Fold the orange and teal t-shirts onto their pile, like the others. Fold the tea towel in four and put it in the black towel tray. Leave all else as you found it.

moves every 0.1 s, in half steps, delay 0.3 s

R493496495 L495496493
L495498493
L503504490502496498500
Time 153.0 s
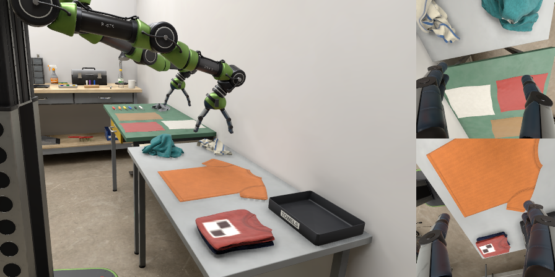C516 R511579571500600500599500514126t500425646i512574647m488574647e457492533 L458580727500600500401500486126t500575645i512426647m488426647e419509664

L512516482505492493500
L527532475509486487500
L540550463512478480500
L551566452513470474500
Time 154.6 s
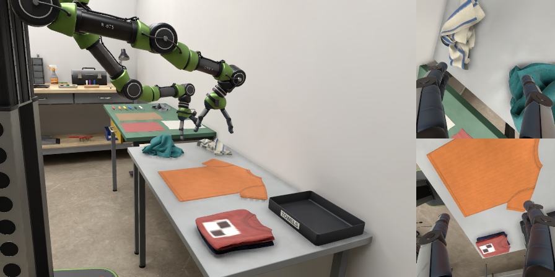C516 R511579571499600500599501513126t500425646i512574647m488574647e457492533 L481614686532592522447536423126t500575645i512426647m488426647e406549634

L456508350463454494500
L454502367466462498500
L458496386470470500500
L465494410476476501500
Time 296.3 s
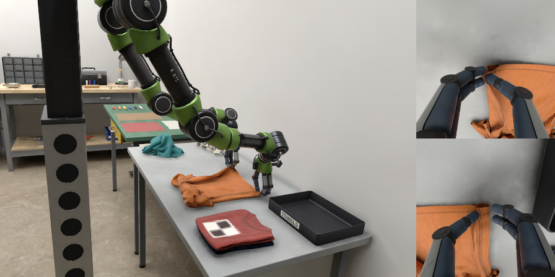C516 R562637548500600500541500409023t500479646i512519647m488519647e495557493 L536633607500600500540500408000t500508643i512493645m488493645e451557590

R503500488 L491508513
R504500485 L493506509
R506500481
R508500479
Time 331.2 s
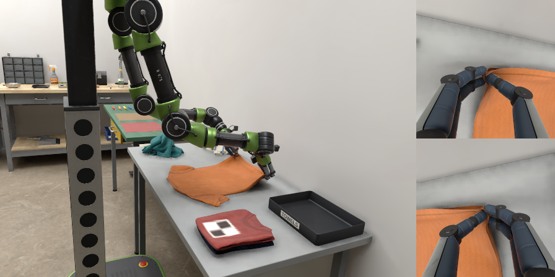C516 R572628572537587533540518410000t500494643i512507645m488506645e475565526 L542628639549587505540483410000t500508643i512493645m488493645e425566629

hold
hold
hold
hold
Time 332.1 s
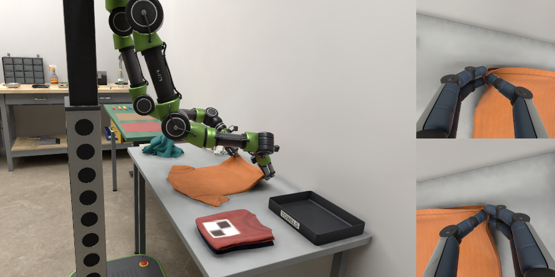C516 R572628571537587533540518410000t500494643i512507645m488506645e474566526 L542628638549587505540483410000t500508643i512493645m488493645e425567630

R514520502484498518500 L511522509499502524500
R514518502484498518500 L511522507497504525500
R512520503484496518500 L511522507497504525500
R512520503482496518500 L511520507497504525500
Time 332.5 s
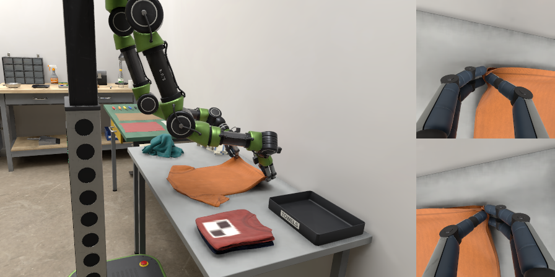C516 R573631571530591528540515410000t500494643i512507645m488506645e479564528 L543631639542591504541485410000t500508643i512493645m488493645e431565631

R512520503482496518500 L511520507497502525500
R512518503484498518500 L511518507499502524500
R508512501488498514500 L507512505498502518500
Lt500495498
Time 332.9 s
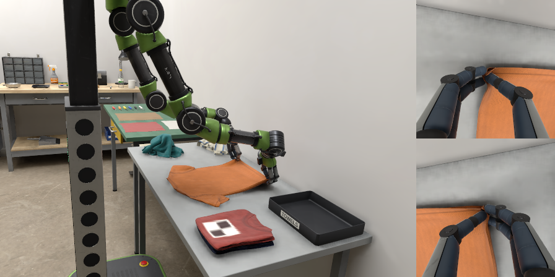C516 R575635572521596521540511409000t500494643i512507645m488506645e488560530 L545635640530596502540489409000t500508643i512493645m488493645e440561634

hold
hold
hold
L498498500
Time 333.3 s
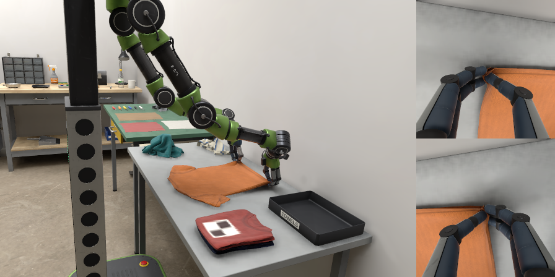C516 R577638572513598514541507409000t500494643i512507645m488506645e496556532 L547638641519598501540493409000t500508643i512493645m488493645e449557636

hold
hold
hold
R498496502
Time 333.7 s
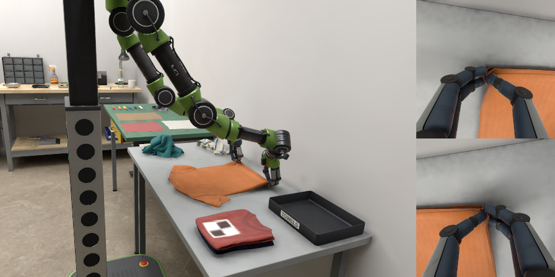C516 R577637572513598513541507409000t500494643i512507645m488506645e497555533 L546637641519598501540493409000t500507643i512493645m488493645e449557636

hold
hold
hold
hold
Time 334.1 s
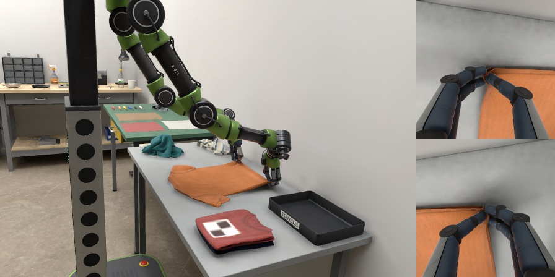C516 R577638572513598513541507409000t500494643i512507645m488506645e497555533 L546638641519598500540493409000t500507643i512493645m488493645e449557636

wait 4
R498498498
R500498496500500498500t500505498i500495498m500496498
R500498496498500498500t500496501i500504500m500504500
R501498494496500497500t500487502i500512501m500512501
R501498494t500485502i500514501m500514501
R501498494496500498500t500487502m500511501
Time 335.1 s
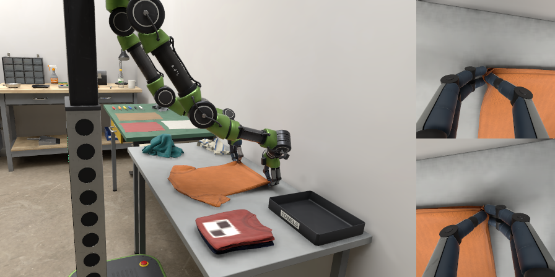C516 R577637572513598513541507409000t500493643i512507645m488507645e497555533 L546638641519598500540493409000t500507643i512493645m488493645e449557636

R499498494496500498500t500494501
R501498494494500499500t500498500
R499498494494500497500
R501498494
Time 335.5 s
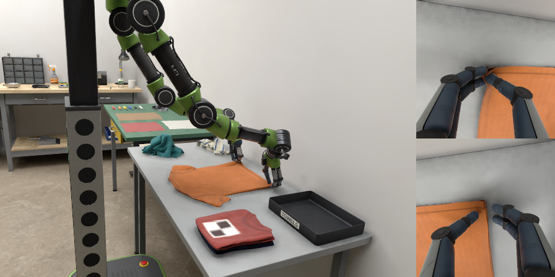C516 R578637571514598511541505409025t500478645i512520646m488520646e496555533 L546638641519598501540493409000t500507643i512493645m488493645e449557636

R499494494496500497500
R499480490
R495466491
R495452489
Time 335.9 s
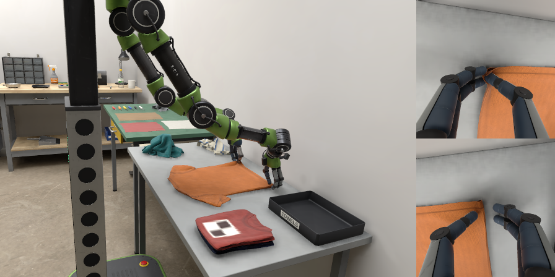C516 R578637570515598508541501409026t500477645i512521646m488521646e496556533 L546638641519598501540493409000t500507643i512493645m488493645e449557636

R493446489
R495444489
R493446489
R495460493
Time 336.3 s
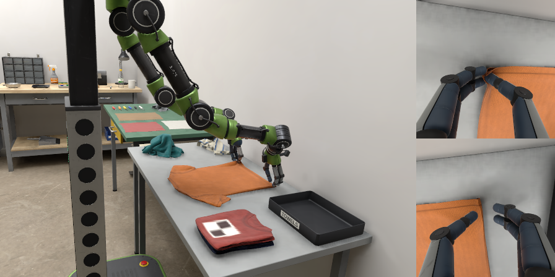C516 R578633568516598507541500409026t500477645i512521646m488521646e494557532 L546638641519598501540493409000t500507643i512493645m488493645e449557636

hold
hold
hold
hold
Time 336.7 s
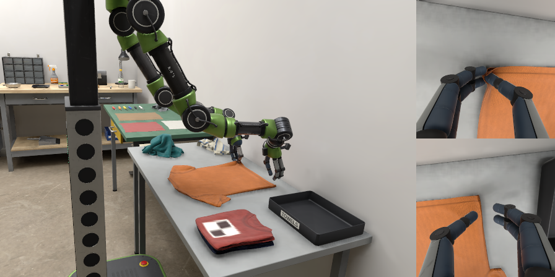C516 R578625567516598507541500409026t500477645i512521646m488521646e491559531 L546638641519598501540493409000t500507643i512493645m488493645e449557636

R461496515498502502500
R423496531
R389498546498504504500
R377496551498504504500
R373496551498504504500
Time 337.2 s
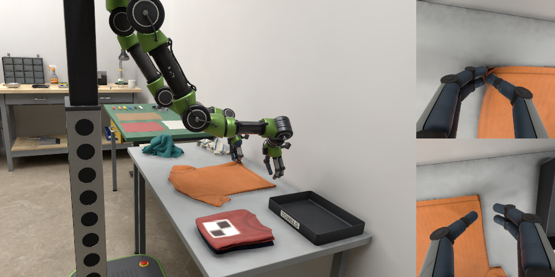C516 R577625567516598507541500409026t500477645i512521646m488521646e490559531 L546638641519598501540493409000t500507643i512493645m488493645e449557636

R373496551498504504500
R375498553499504506500
R375498553
R375496553501504506500
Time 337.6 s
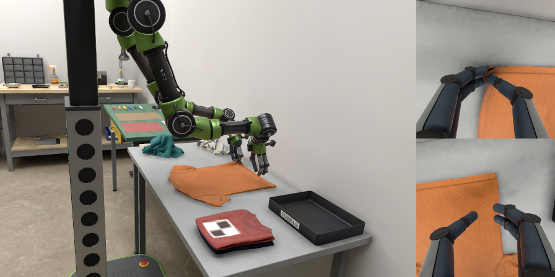C516 R560624574514599506539500408026t500477645i512521646m488521646e475565531 L546638641519598501540493409000t500507643i512493645m488493645e449557636

R373496551501504506500
R373496551501504506500
R373496551499504506500
R373498551498504504500
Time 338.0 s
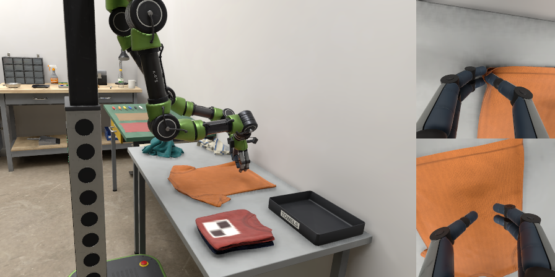C516 R541624582512599504537500407026t500477645i512521646m488521646e461568529 L546638641519598500540493409000t500507643i512493645m488493645e449557636

R375498551498504504500
R373498551498504504500
R375498551501504506500
R383504552501506506500
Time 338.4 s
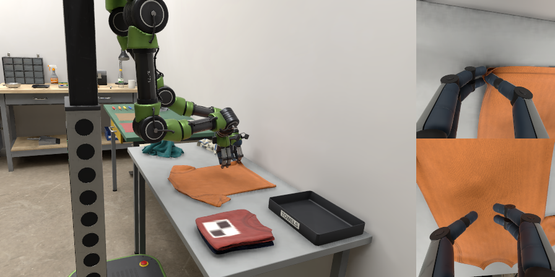C516 R522624590509600503535500406026t500477645i512521646m488521646e450569525 L546638641519598500540493409000t500507643i512493645m488493645e449556636

R394514553501506506500
R400522556499508506500
R404526558499508506500
R404526558499508508500
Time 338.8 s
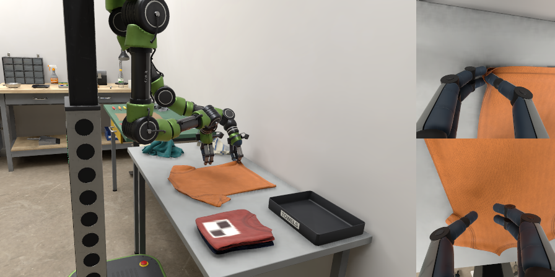C516 R503624598507600502532500405026t500477645i512521646m488521647e444569519 L546638641519598500540493409000t500507643i512493645m488493645e449556636

R404526558499508508500
R404526556499508506500
R408524555499506506500
R432518540
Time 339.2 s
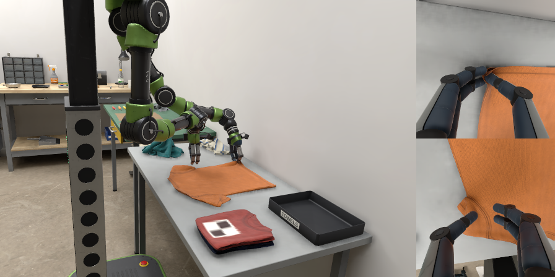C516 R488627607504600501528500404026t500477645i512521646m488521647e444569517 L546638641519598500540493409000t500507643i512493645m488493645e449556636

R460510523
R483504508502502502500
hold
hold
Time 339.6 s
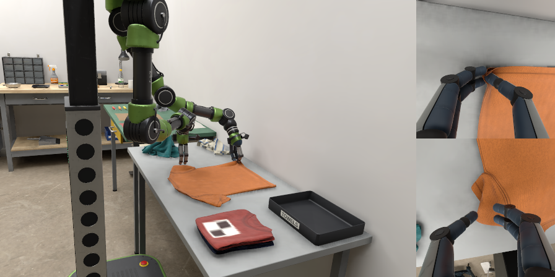C516 R474631616501600499525499403026t500477645i512521646m488521647e446569519 L546638641519598500540493409000t500507643i512493645m488493645e449556636

hold
R496506498
R494516497
R489522495
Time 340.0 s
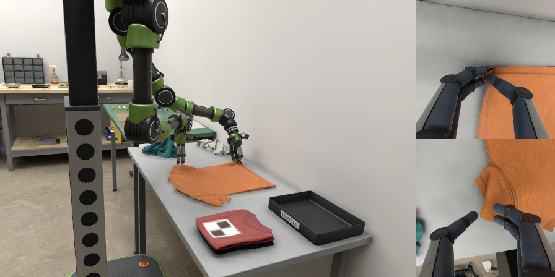C516 R472632617500600500524500403026t500477645i512521646m488521647e446569519 L546638641519598500540493409000t500507643i512493645m488493645e449556636

R489526495
R489526495
R490524497
R492520497
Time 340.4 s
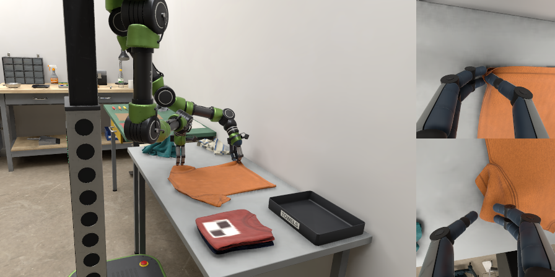C516 R471634617500600500524500403026t500477645i512521646m488521647e446569518 L546638641519598500540493409000t500507643i512493645m488493645e449556636

R494516499
R496512498
R498510498
hold
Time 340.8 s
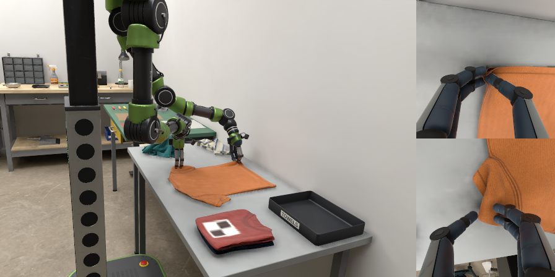C516 R470638616500600500524500403026t500477645i512521646m488521647e446569518 L546638641519598500540493409000t500507643i512493645m488493645e449556636

hold
hold
R500502496t500504499i500498499m500497499
R499502494t500507498i500495499m500495499
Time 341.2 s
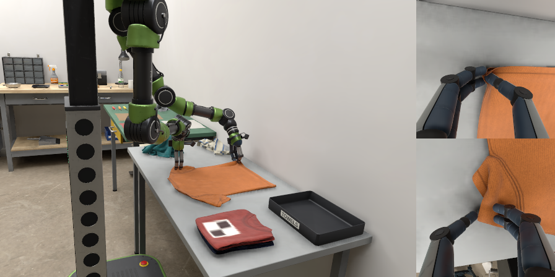C516 R470639616500600500524500403026t500477645i512521646m488521646e446569518 L546638641519598500540493409000t500507643i512493645m488493645e449556636

Rt500510497i500493498m500493498
R499500492i500493499m500494499
R499500492t500506498i500495499m500495499
R501500492t500504499i500496499m500496499
R501500492t500503500i500496500m500496500
